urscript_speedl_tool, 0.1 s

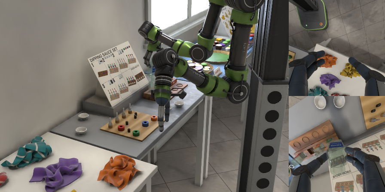R 39 729 2143, -10 99 7, -77 -3 -64, 38, tips 0 -28 145, 12 28 147, -12 28 147. L 59 656 1248, 0 100 0, -17 0 -99, 59, tips 0 38 145, 12 -38 146, -12 -38 146. Base. Camera 968, -1 40 92, 100 1 0

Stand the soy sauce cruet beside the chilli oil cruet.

speedl(in_tool([-0.138, -0.266, -0.030, 0.01, 0.09, -0.52]), a=5) # right
rq_move(207) # right
set_thumb([0.000, 0.000, 0.000]) # right
set_index([0.000, 0.000, 0.000]) # right
set_middle([0.000, 0.000, 0.000]) # right
speedl(in_tool([0.000, 0.000, 0.000, 0.00, 0.00, 0.00]), a=5) # left
rq_move(135) # left
set_thumb([0.000, 0.000, 0.000]) # left
set_index([0.000, 0.000, 0.000]) # left
set_middle([0.000, 0.000, 0.000]) # left
set_base([0.000, 0.000, 0.00])
